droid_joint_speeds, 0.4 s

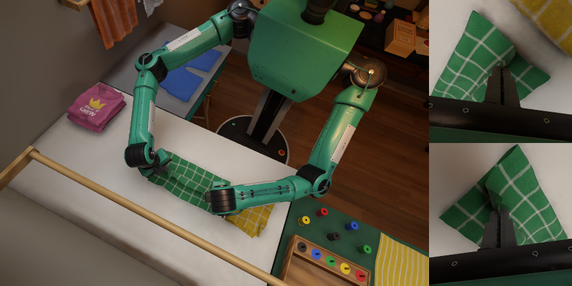R joints 70 30 -75 71 -92 99 149, 649 -195 825, -31 11 -95, -89 32 32, 2. L joints 54 10 -47 73 63 -110 173, 623 33 826, -27 -19 -94, 77 54 -33, 2. Torso joints 597. Base. Camera 866 102 1664, -45 -21 -87, -56 83 9

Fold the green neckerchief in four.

[-0.02, -0.04, 0.02, -0.12, 0.02, -0.04, 0.06, 0.97, -0.10, -0.09, 0.23, -0.09, -0.19, -0.05, -0.01, 0.97, 0.003, 0.000, 0.000, 0.000]
